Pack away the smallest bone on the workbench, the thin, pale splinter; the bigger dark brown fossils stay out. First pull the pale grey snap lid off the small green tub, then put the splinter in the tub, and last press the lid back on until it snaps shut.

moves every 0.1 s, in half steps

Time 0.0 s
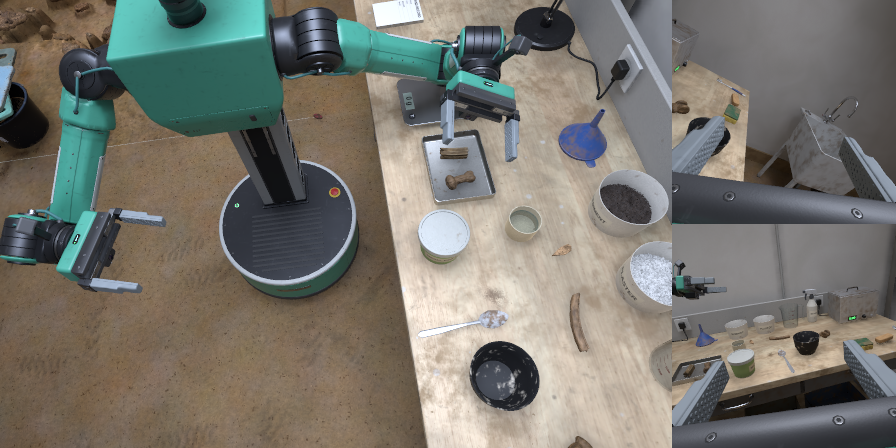C563 R406662324599508487487493401110e309733367 L542660362488507401409459508110e551727476

R497498503 L497498503
E510496
E535485
E568471
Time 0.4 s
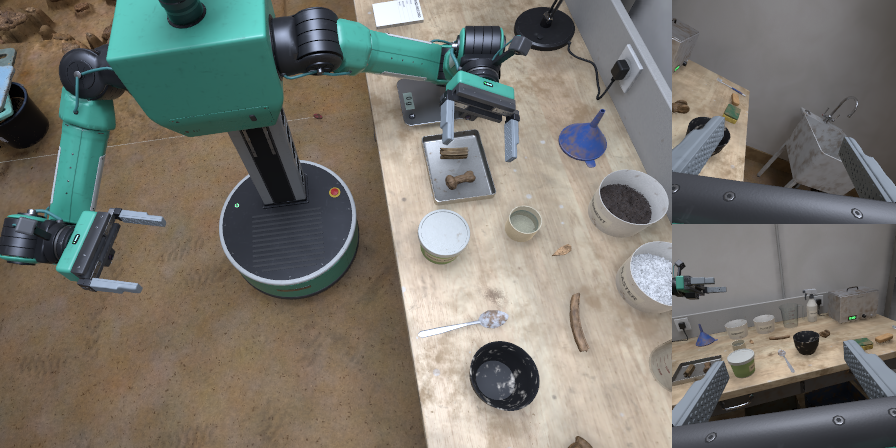C563 R406662324599508487487493401110e309733367 L542660362488508401409459508110e551727476

E595459
E607453
E598457
E570469
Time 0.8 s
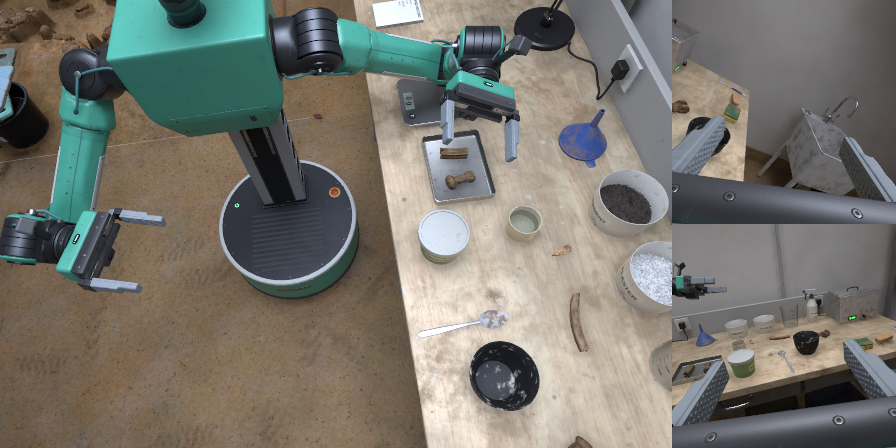C563 R406662324599508487487493401110e309733367 L542660362488508401409459508110e551727476

hold
hold
hold
hold
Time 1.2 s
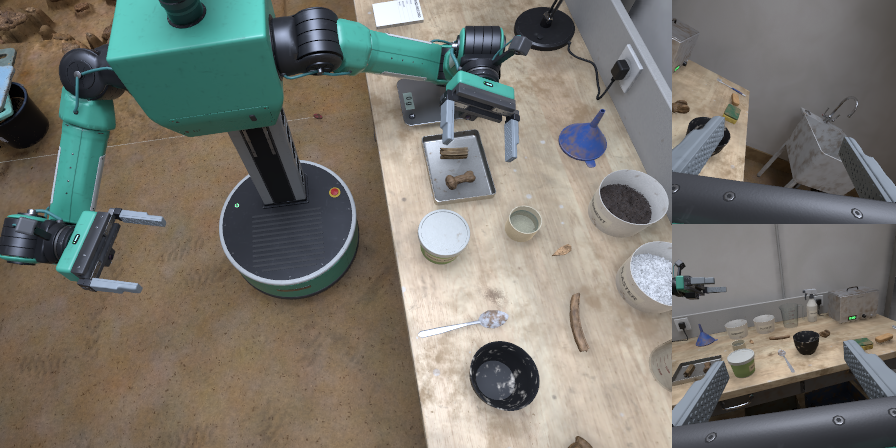C563 R406662324599508487487493401110e309733367 L542660362488508401409459508110e551727476

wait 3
R498494502 L498492502
R498484502e502486500 L498482502e502484500
R498470502e500472502 L498468502e500470500
R496456502e500458500 L496456504e500458500
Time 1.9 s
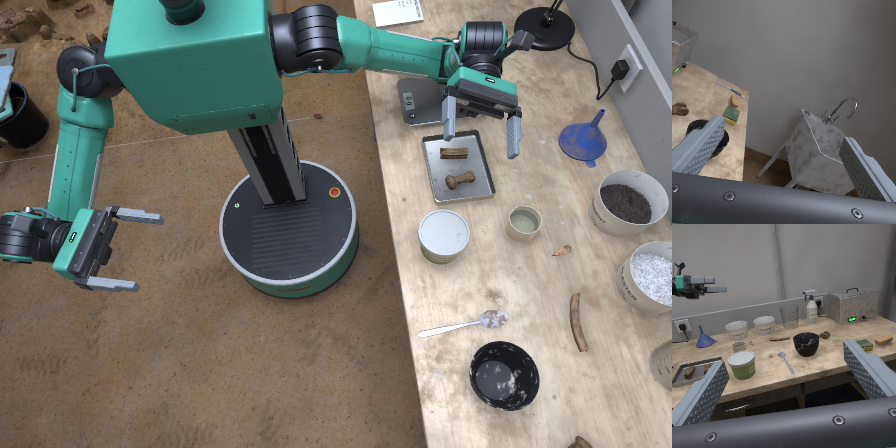C563 R406659324599508487487493401110e309729366 L542657362488507401409459508110e551723476

R496448504e502452496 L496446504e506450496
R496448502e502452496 L496446502e506450496
R498452502e502454498 L498452500e504452498
R498456502e500458500 L498456502e500456500
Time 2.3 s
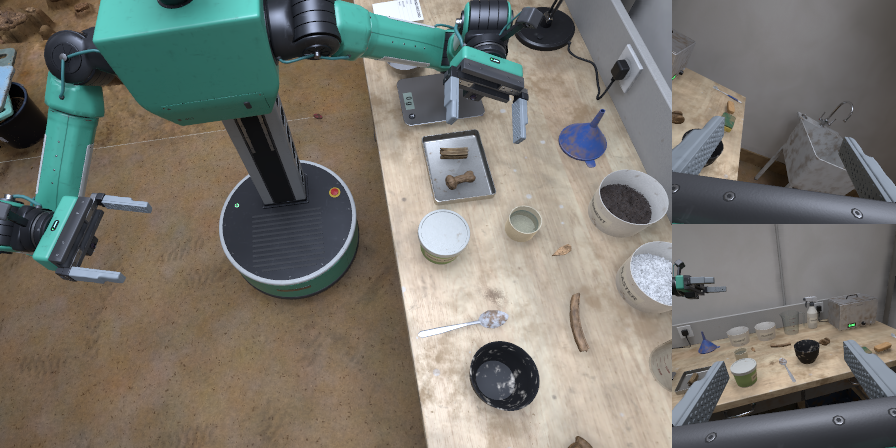C563 R406648324599508487487493401110e309719366 L542646362488508401409459508110e552713475

R498454502e502458500 L496456502e500456500
R496454502e502456500 L496454502e502456500
R496456502e500458500 L496454502e502456500
R496458502e500460500 L498456504e500458500
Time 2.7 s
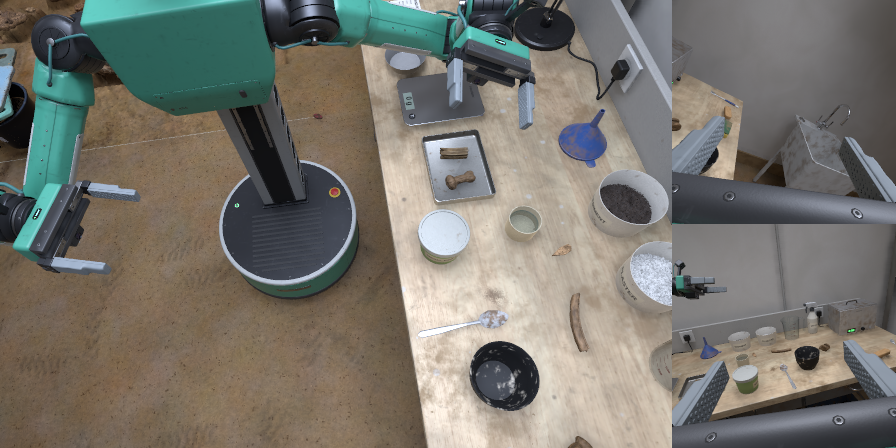C563 R406638324599508487487493401110e309710366 L542637362488507401409459508110e552704475

R498458502e500460500 L498458502e500458500
R498462504e500464504 L498464502e498462502
R496474502e501472508 L496474502e495470506
R496488502e501488506 L496486504
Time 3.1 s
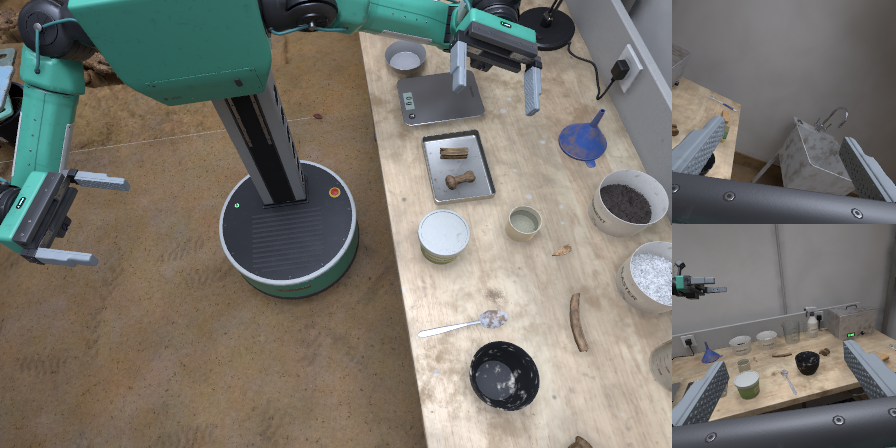C563 R406631324599508486487493401110e309702366 L542629362488508401409459508110e551696476

hold
hold
hold
hold
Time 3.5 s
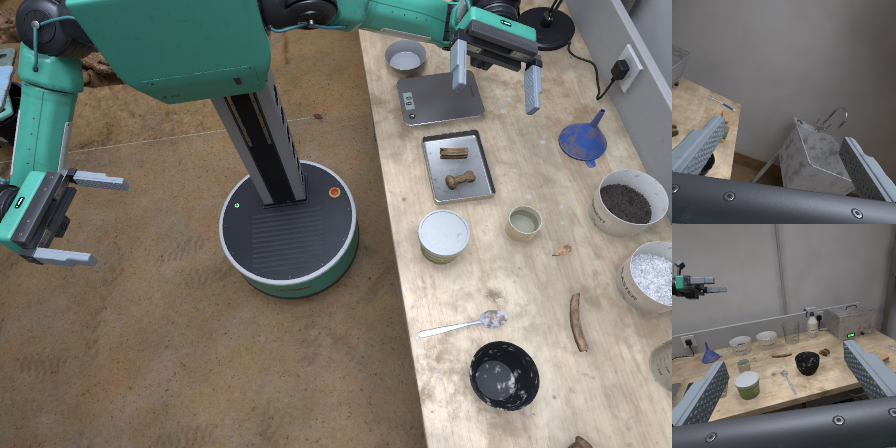C563 R406631324599508487487493401110e309702367 L542629362488508401409459508110e551696476

R521510508500500502500 L496512500500500498500
R545522514500500504500 L494532495501500494500
R570534516501500506500 L493550491503498492500
R584544519501500506500 L493562491503498492500
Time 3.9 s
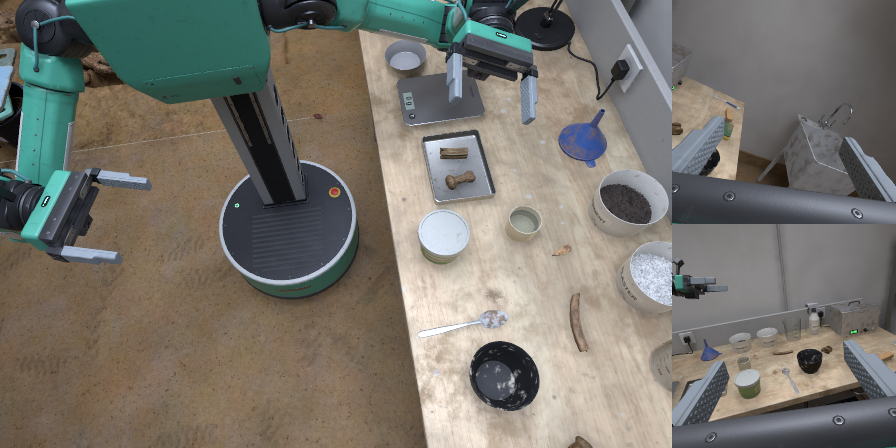C563 R415636326599510487487493401110e313703366 L542636361489509401408463507110e548698478

R590548520503500506500 L491570489503500490500
R590548520503500508500 L489574489503500488500
R590546520501500508500e562514495 L489574487503498488500e474518524
R590546522501500508500e566516496 L491574487505498490500
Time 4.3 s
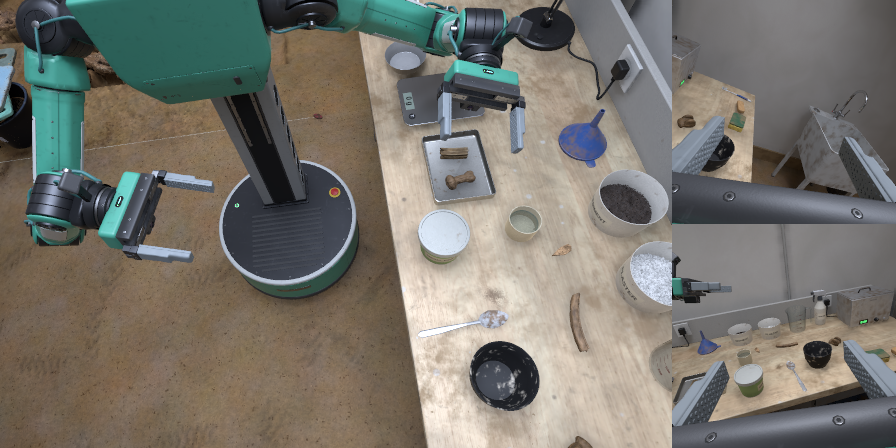C563 R435646330598516487488494401110e325706364 L540652358490512401405470506110e542704483

R590548522501500508500 L491574489505498490500
R590548520503500508500 L491574489503500490500
R590548520503500508500 L493574493503502488500
R590546522501500508500 L496576498505506488500
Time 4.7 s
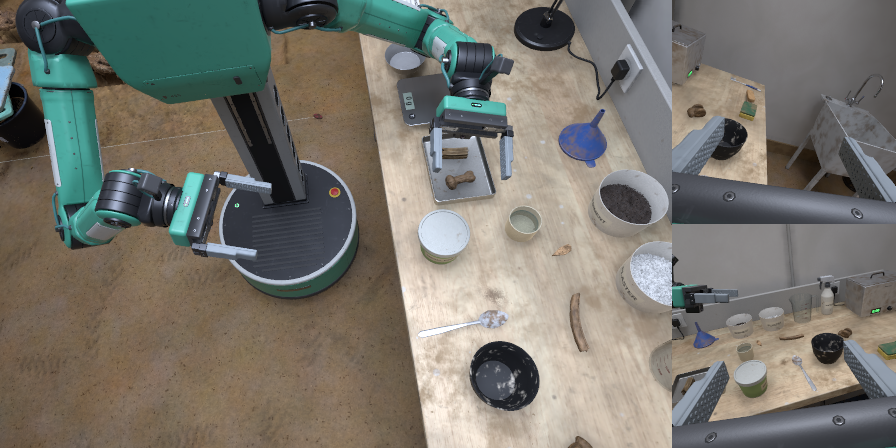C563 R456657334597522487488495401110e339709364 L539669355492516402403478505110e536708487

R588548523501500508500 L497576506505510490500e483498532
R586550523501500508500 L501574512503514490500
R582560523503496508500 L504574520503518490500
R574568522503494508500 L506574524505522490500
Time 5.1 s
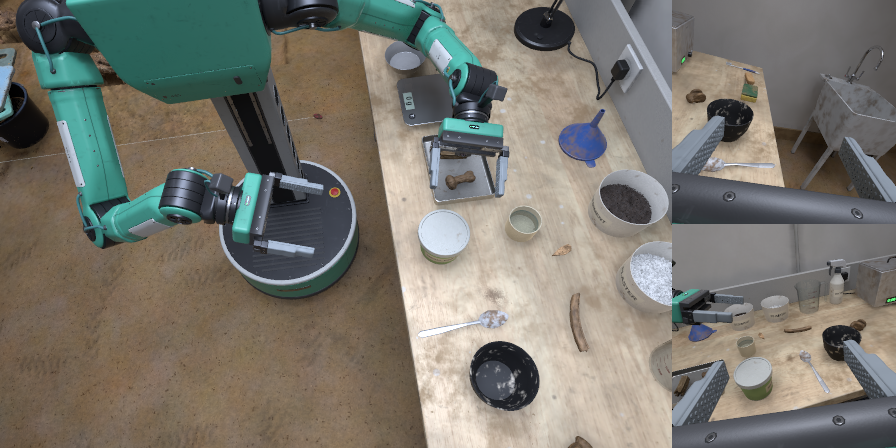C563 R475669339595528489490495401110e352711366 L540686357483520403402485514110e531708495

R564578521501492510500 L506570526505524490500
R556586523501488510500 L507570530503526490500
R550590524503486510500e530514518 L507570532503526492500
R548592524503486510500 L509570529503526490500
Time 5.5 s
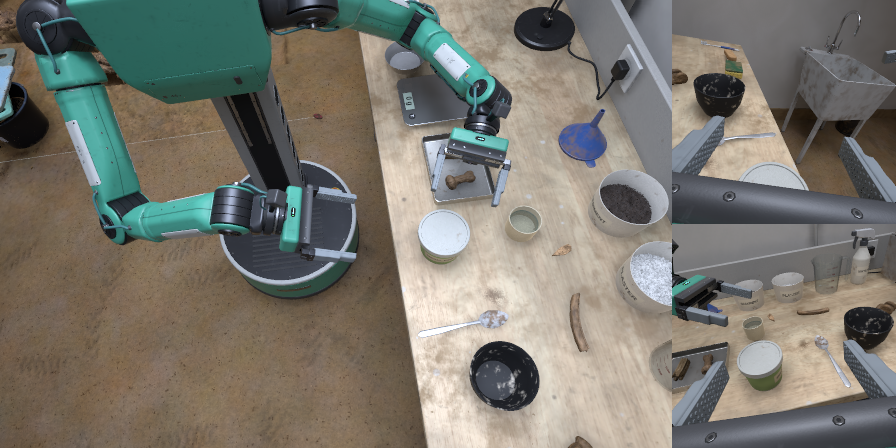C563 R489688343594535497499496400110e359713369 L542702363467524409406491532110e527711497

R550590524501486508500 L509570529503524490500
R548590522501486510500 L509570531503524490500
R548590524503486510500 L509568531505524490500
R548590522503486510500 L508564527505522492500
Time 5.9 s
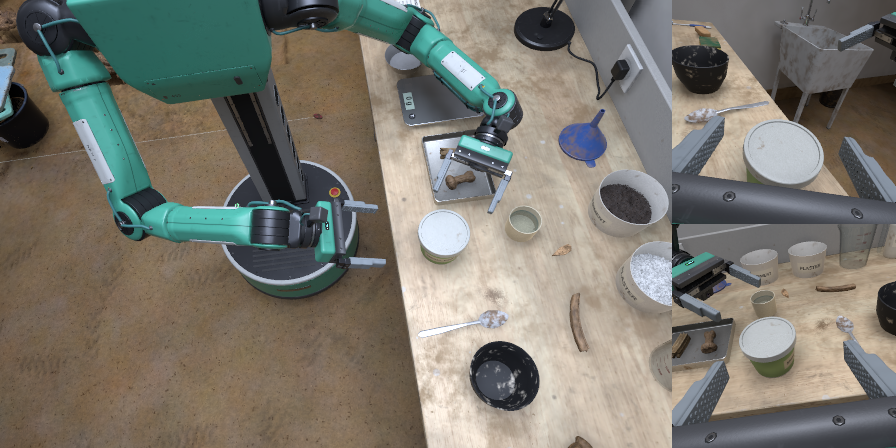C563 R499706347591541506508497400110e366714372 L544715369455528415411496546110e526712496

R544584522501488508500 L508556523503520492500
R538572519501490508500 L506548522503518494500
R529558516501492506500 L504536520503514494500
R521540512500494504500 L501526514502510496500
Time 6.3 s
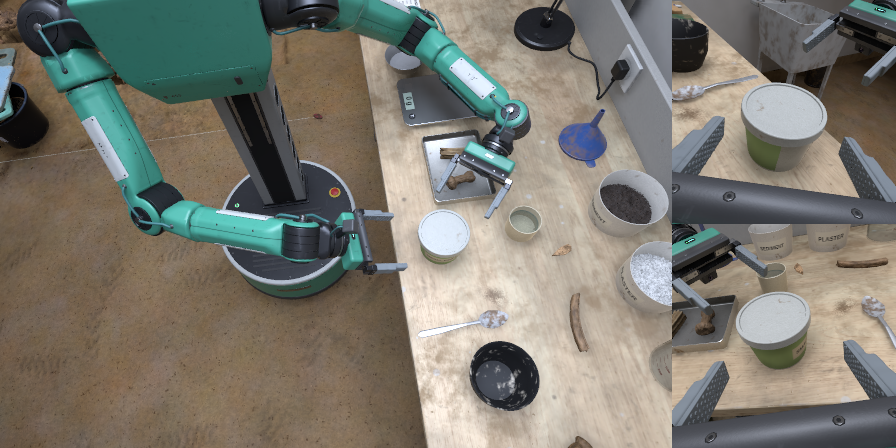C563 R509725351587546516518499402110e374714374 L546728374444533424419500559110e527712494

R509520507 L499514508
R500504502500498502500 L498504504
hold
hold
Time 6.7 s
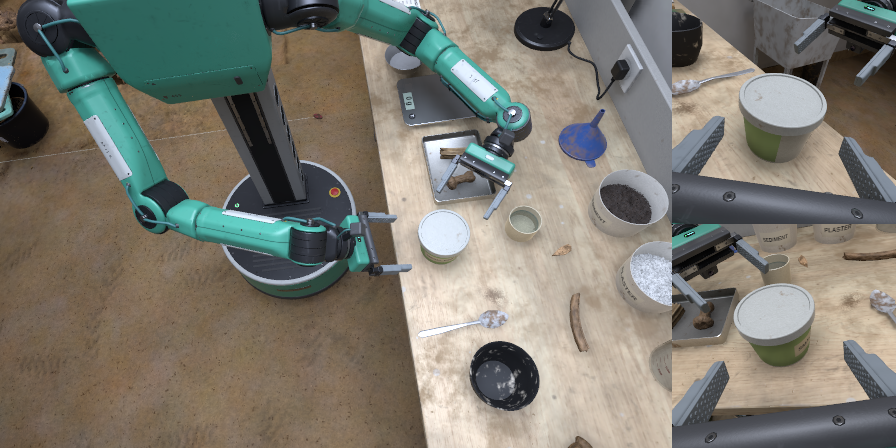C563 R511728352586547517520500402110e376713375 L546730375443534425421500561110e528712494

hold
hold
R496496504 L498496502
R496494504 L496494502
hold
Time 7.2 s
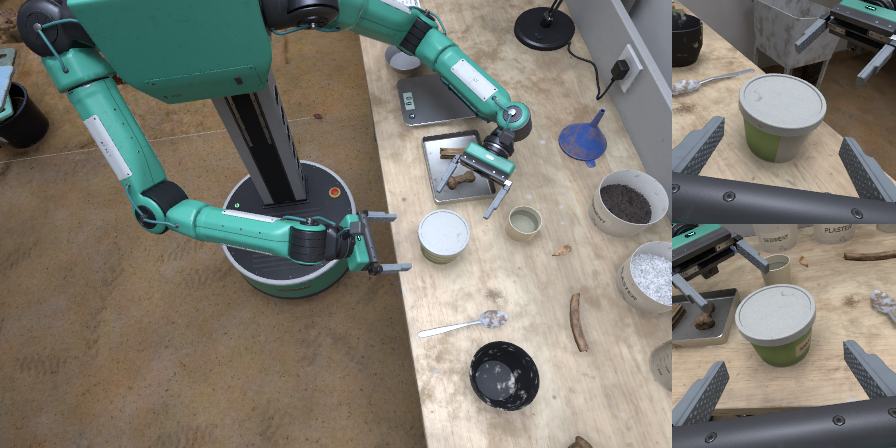C563 R510727352586547517520500402110e376713375 L546730375443534425421500561110e528712494

hold
hold
L487514487
L475528470500500498500
L468536457
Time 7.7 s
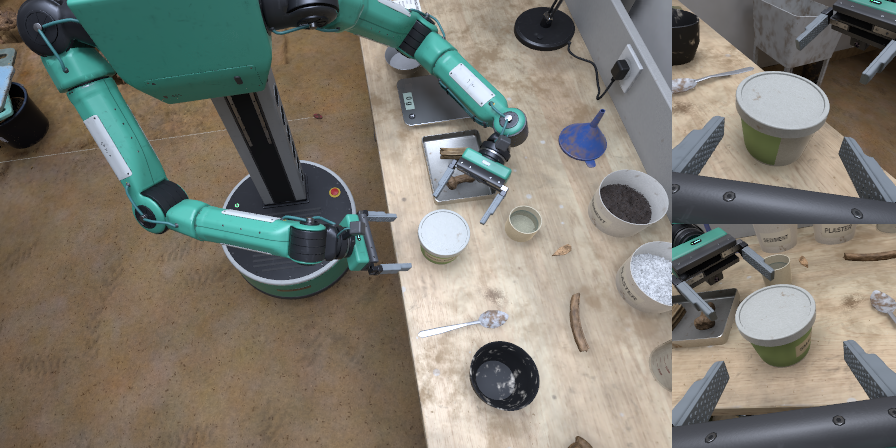C563 R510727352586547517520500402110e376713375 L544733372443534425421500561110e527714492

L464536451
L464530451
L464522457
L469516467
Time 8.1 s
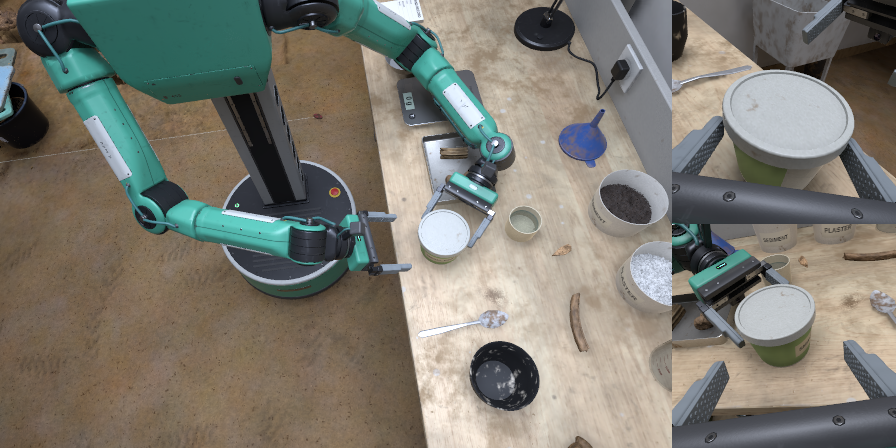C563 R510727352586547517520500402110e376713375 L536741361443534425421500561110e526718485

L478510476
L487502487
hold
L498498502
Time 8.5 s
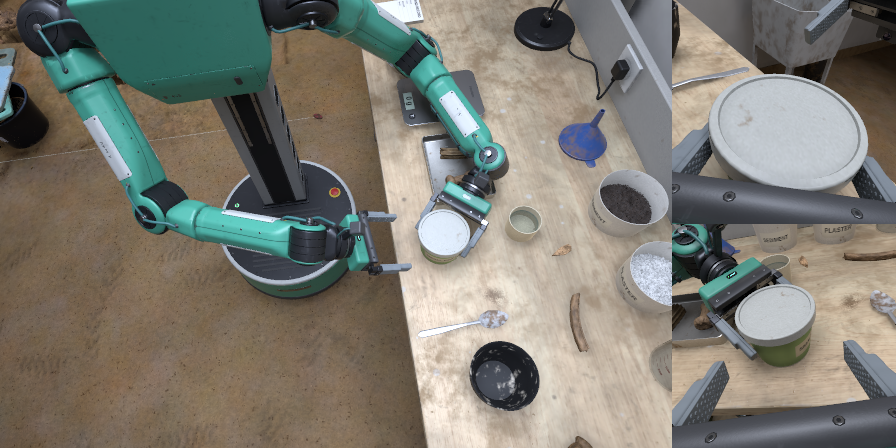C563 R510727352586547517520500402110e376713375 L533742357443534425421500561110e526719482

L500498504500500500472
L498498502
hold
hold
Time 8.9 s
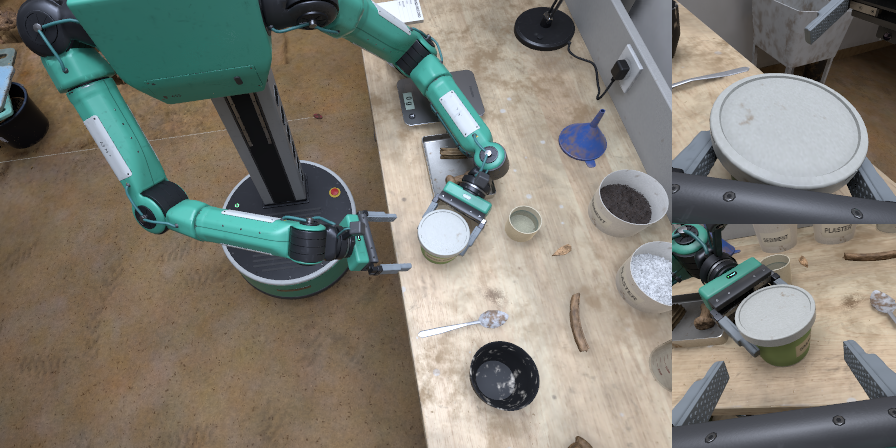C563 R510727352586547517520500402110e376713375 L533742358443534425421500561097e526719482

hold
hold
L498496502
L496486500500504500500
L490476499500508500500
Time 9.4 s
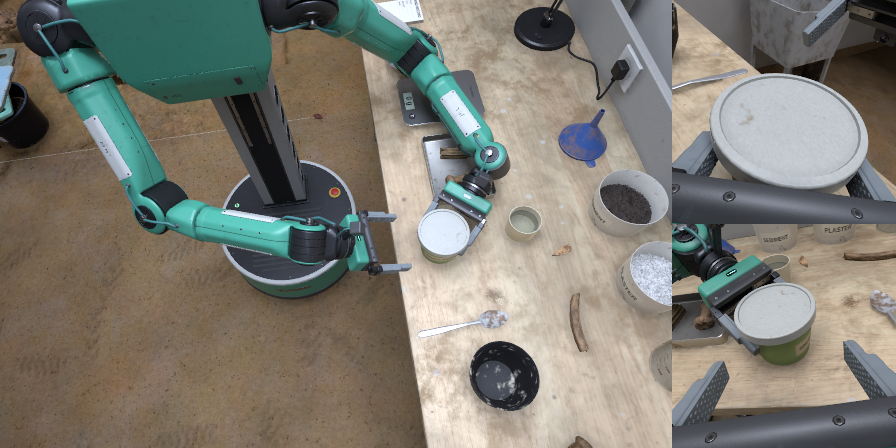C563 R510727352586547517520500402110e376713375 L533742358442534426421500562096e527719482

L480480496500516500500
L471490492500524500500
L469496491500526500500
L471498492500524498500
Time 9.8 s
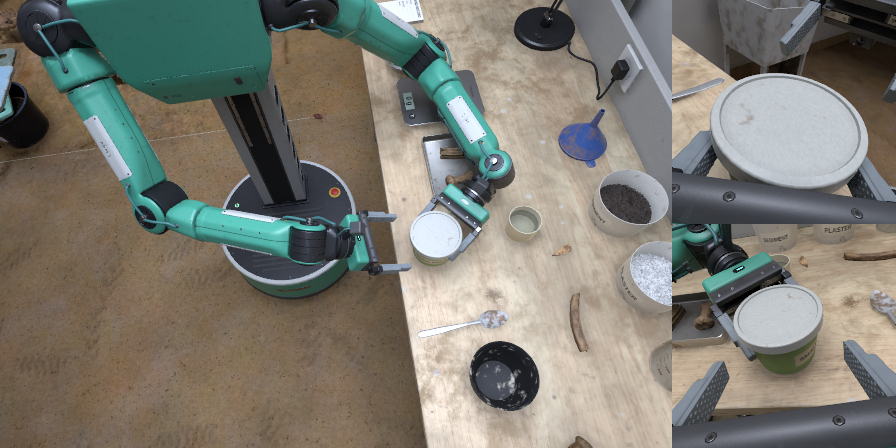C563 R510727352586547517520500402110e376713375 L527739355430534437433500574100e531717477

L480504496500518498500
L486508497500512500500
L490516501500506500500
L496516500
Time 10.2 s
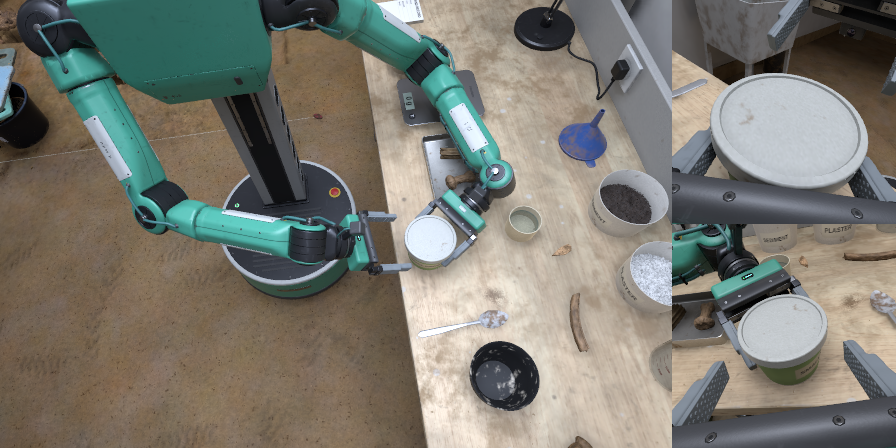C563 R510727352586547517520500402110e376713375 L525742354425534443439500579102e533717472

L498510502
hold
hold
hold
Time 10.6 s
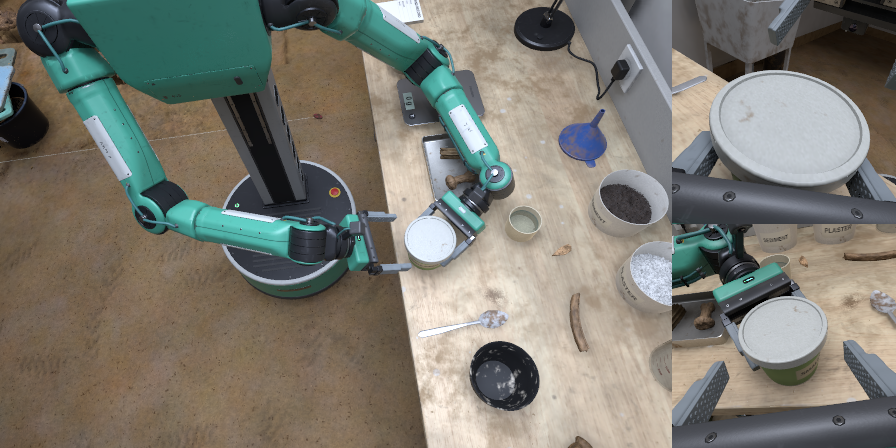C563 R510727352586547517520500402110e376713375 L525743354426534443439501579096e533718472

R498522504500500500460e507510515
R501546506500500500460 L498496502e495504492
R504552506500502500462
R506542503 L498498500
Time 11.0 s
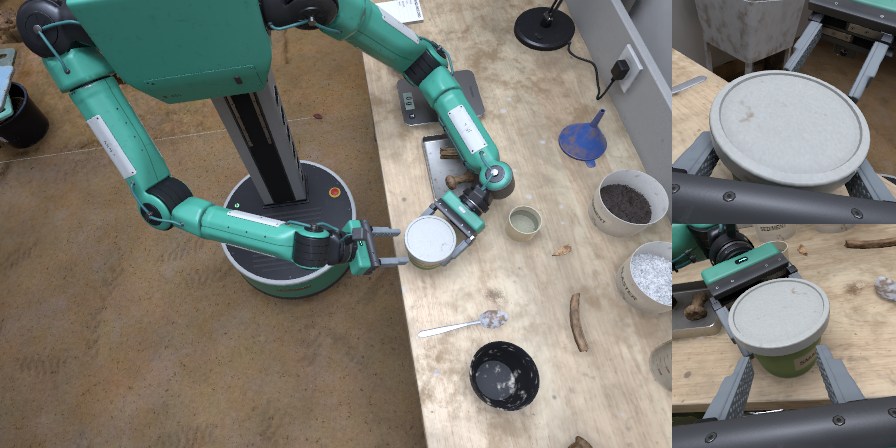C563 R511736353586548517519500402059e377715378 L525743355425534443439500579095e532718472

R508524505 L498502500
R512508505 L498506500
R514500505 L498512502
R514496505e513486491 L498518502
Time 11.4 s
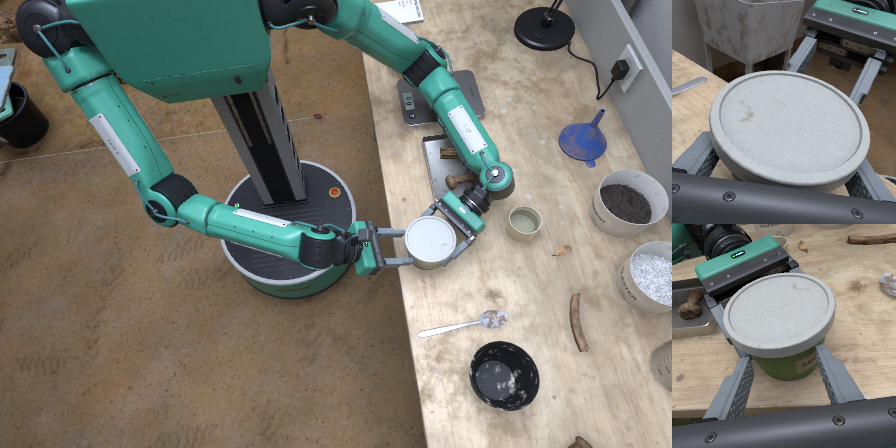C563 R514739354586547517519500402059e380715380 L525743354425534443439501579095e532718471

R508494503e505484484 L498522502
R502492500e500488482
R502488502e499492488 L498522500
R502486502
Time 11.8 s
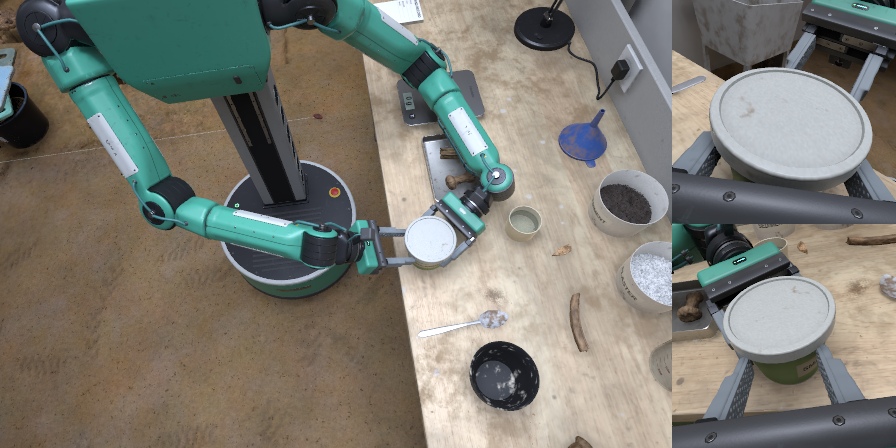C563 R515738354586548516519500402060e380713377 L525744354424532443440500580094e531719470

R500482502
R500478502
L496516502
R500496504500498498500
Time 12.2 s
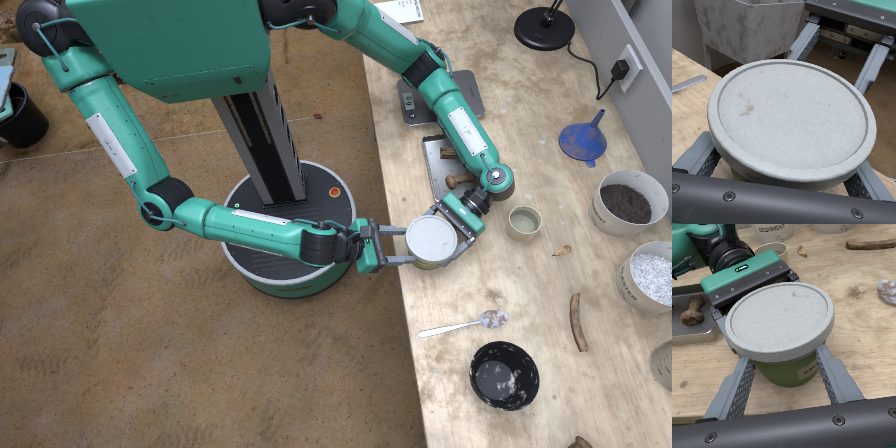C563 R515735353586548516519500402060e380712376 L525744354425532443439500580094e531719470

R500496504
hold
R500498504
R496506502 L496514502
R494514503 L496510502
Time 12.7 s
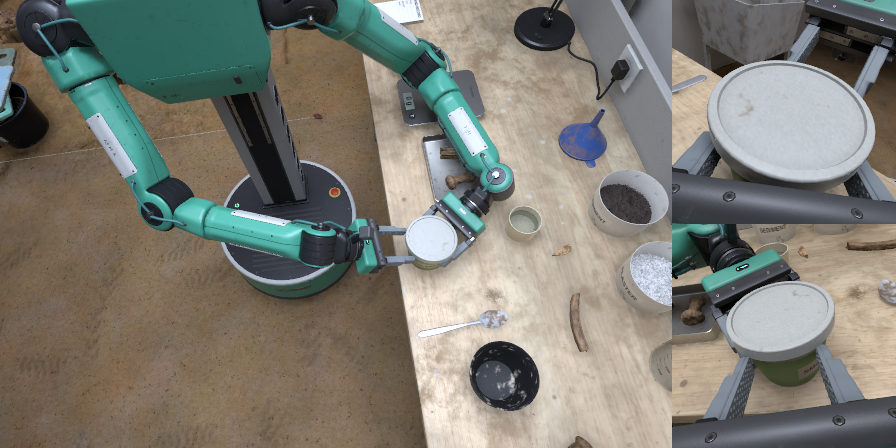C563 R514736354587547517519500402059e379712376 L525744354425533443439500580094e531719471

R490516501 L496506502
R488512499500500500540 L496502502
R488502499500500500540 L496500502
R492496501500500500540
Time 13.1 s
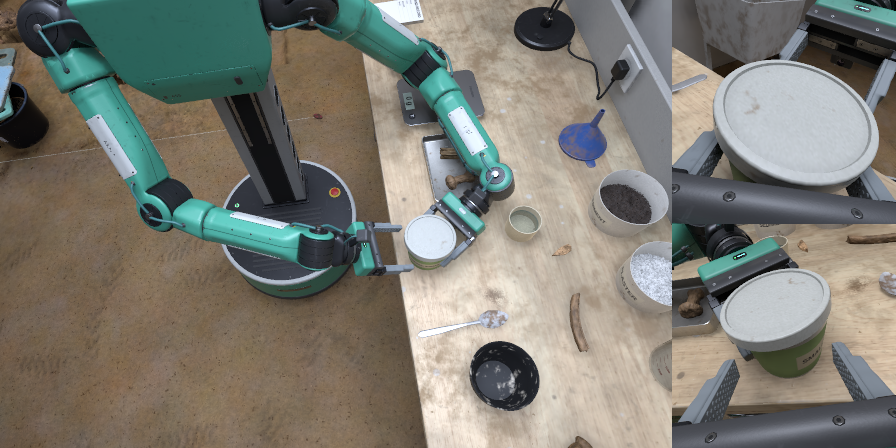C563 R513738353586547517519500402100e378714377 L525744354425534443439500579094e532719471

R498490500500500500521
R502486502
R510482505
R517484507
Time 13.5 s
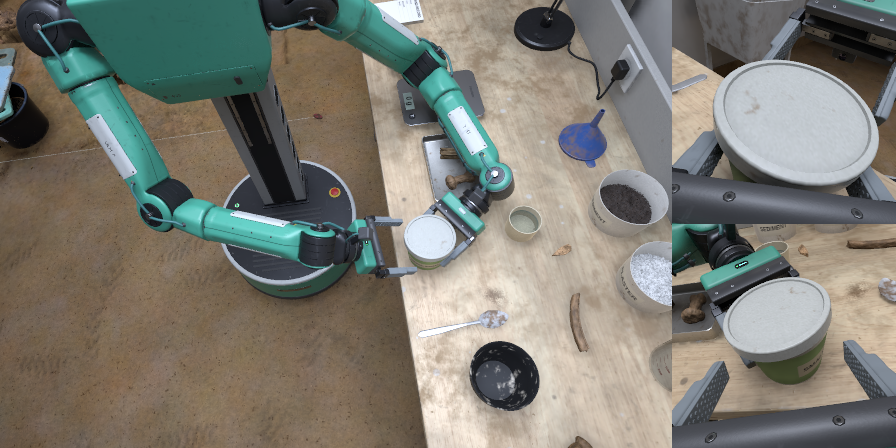C563 R515736354586547517519500402110e379713376 L525744354425534443439500579094e532719471

R521488506
R521494506e524482496
R512496505e516486495
Re508494497
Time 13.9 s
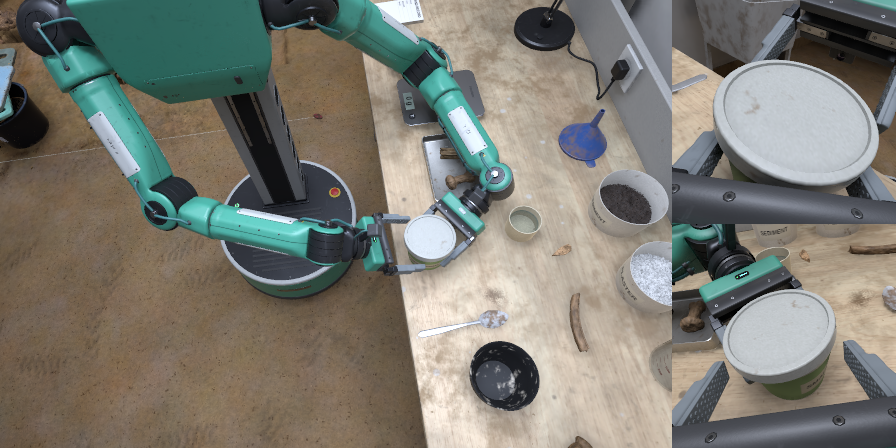C563 R518735354586547517519500402110e382710375 L525744354425534443439500579094e531719471

R498498502
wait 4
R498500500
hold
R498498502
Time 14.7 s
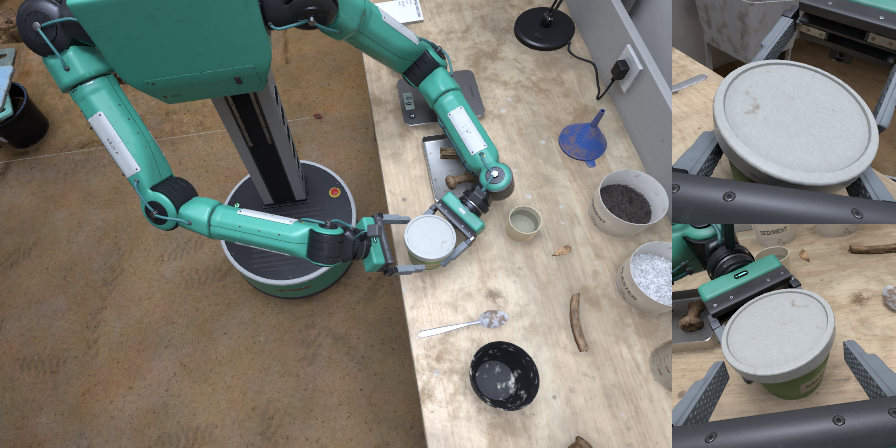C563 R518735354586547517519500402110e383710375 L525744354425534443439500579094e531719471

hold
hold
R503496506490500501500
R507494507484500501500
R511492509488500501500
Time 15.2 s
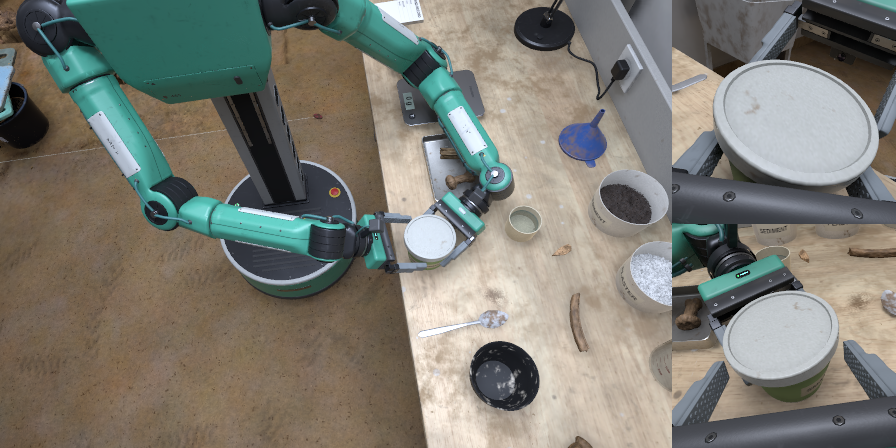C563 R519735355586549514519494402110e383709375 L525744354425534443439500579094e531719471

R513496507e513482491
R510496505e511478485
Re507484487
R500498502
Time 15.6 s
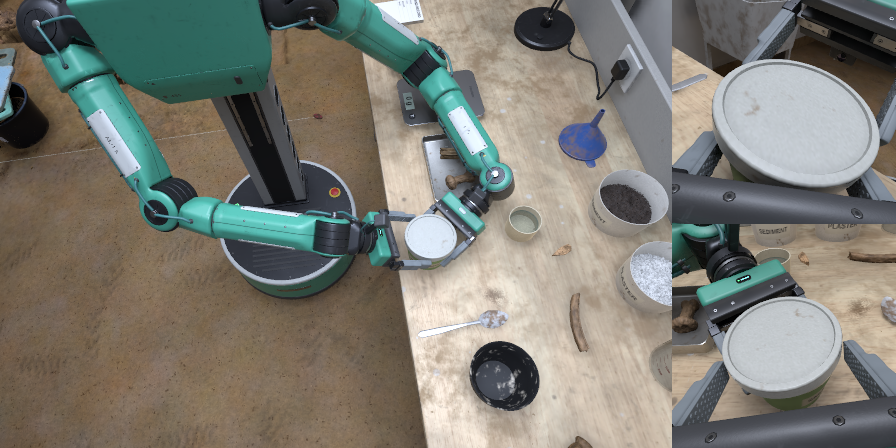C563 R522734355586549513519493402110e384706372 L525744354425534443439500579094e531719471

hold
R498498502
hold
R498498502500500500490
hold
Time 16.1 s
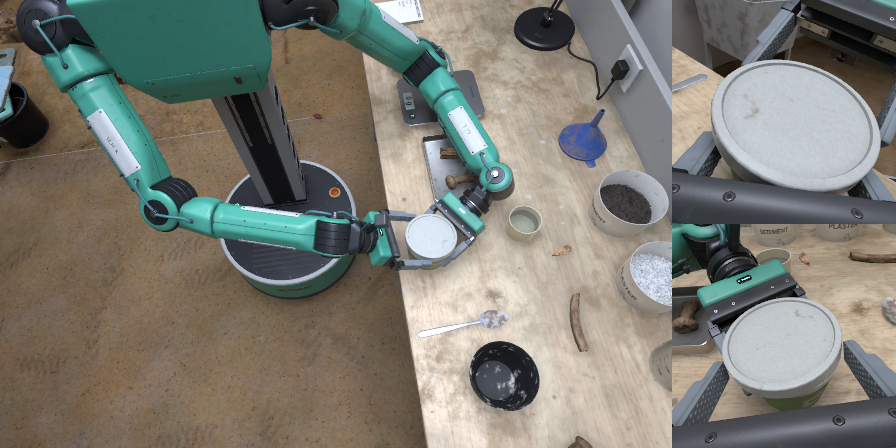C563 R522734356586549513519493402109e384706372 L525744354425534443439500579094e532719471

hold
hold
R498496502
R498490502 L496498502
R498488502 L496498502500500498516
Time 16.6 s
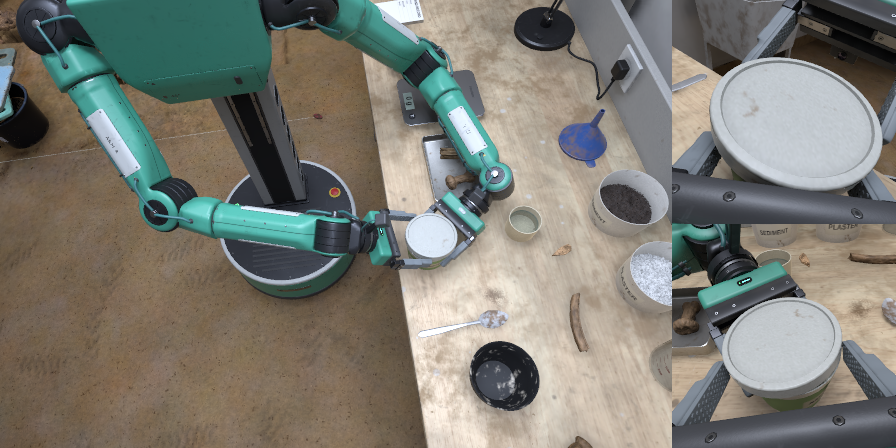C563 R522733356586549513519493402108e384706372 L525744354425534443439500579096e532719471

hold
L498496500
hold
R498494502 L504494506
